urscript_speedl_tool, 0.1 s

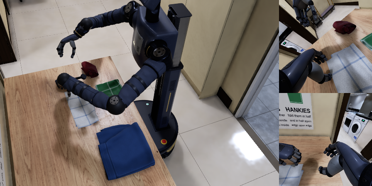R -369 1079 1253, -6 84 -53, -100 -7 0, 48, tips 15 15 124, 21 78 125, 4 78 125, -13 79 121, -27 81 109. L -343 1189 1068, 0 100 0, 38 0 -92, 48, tips 15 -16 124, 21 -78 126, 4 -79 126, -12 -79 121, -28 -80 109. Base. Camera 2046, 5 74 67, 100 -6 0

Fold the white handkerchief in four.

speedl(in_tool([0.000, 0.000, 0.000, 0.00, 0.00, 0.00]), a=5) # right
rq_move(127) # right
set_thumb([0.000, 0.000, 0.000]) # right
set_index([0.000, 0.000, 0.000]) # right
set_middle([0.000, 0.000, 0.000]) # right
set_ring([0.000, 0.000, 0.000]) # right
set_little([0.000, 0.000, 0.000]) # right
speedl(in_tool([0.000, 0.000, 0.000, 0.00, 0.00, 0.00]), a=5) # left
rq_move(129) # left
set_thumb([0.000, 0.000, 0.000]) # left
set_index([0.000, 0.000, 0.000]) # left
set_middle([0.000, 0.000, 0.000]) # left
set_ring([0.000, 0.000, 0.000]) # left
set_little([0.000, 0.000, 0.000]) # left
set_base([0.000, 0.000, 0.00])
